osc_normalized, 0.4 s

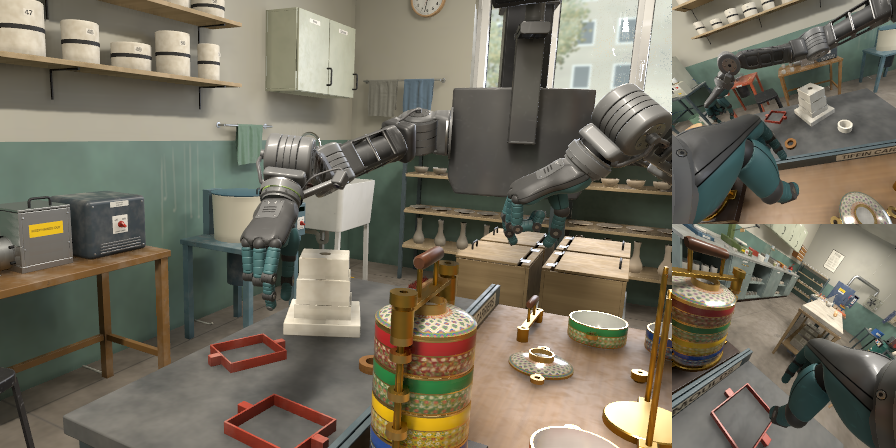R 769 -374 193, 7 8 -99, 100 -6 7, 23, tips 15 20 124, 15 73 125, 6 43 74, -10 40 66. L 585 -25 265, -29 1 -96, 1 100 1, 23, tips 15 -19 124, 16 -71 125, 6 -44 73, -10 -40 66. Base. Camera 1446 -141 424, -96 -22 -18, -23 97 3

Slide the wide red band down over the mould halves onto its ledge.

[-0.019, -0.239, -0.521, 0.037, 0.046, -0.404, 0.95, 0.003, 0.072, -0.008, 0.005, -0.053, -0.011, -0.001, 0.000, -0.011, 0.000, 0.000, -0.006, 0.002, -0.054, -0.001, -0.028, 0.180, 0.408, 0.52, -0.003, 0.062, 0.015, -0.010, -0.075, 0.017, 0.000, 0.000, 0.012, 0.000, 0.000, 0.012, 0.000, 0.000, 0.000]
